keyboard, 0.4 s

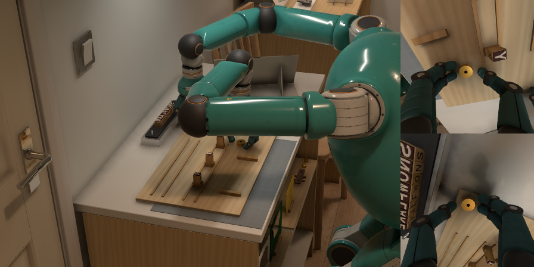R -53 917 1719, 1 100 1, 99 -1 15, 38, tips 0 -28 145, 12 27 146, -12 27 146. L 74 917 1588, 0 100 0, -80 0 59, 38, tips 0 28 145, 12 -27 146, -12 -27 146. Base. Camera 943, -2 49 87, 100 4 0

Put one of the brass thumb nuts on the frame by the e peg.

R> f2 x17 thumb 0 10 -1 index 0 -8 -1 middle 0 -9 -1 L> f2 w1 x22 thumb 0 -16 -3 index 0 12 -2 middle 0 12 -2
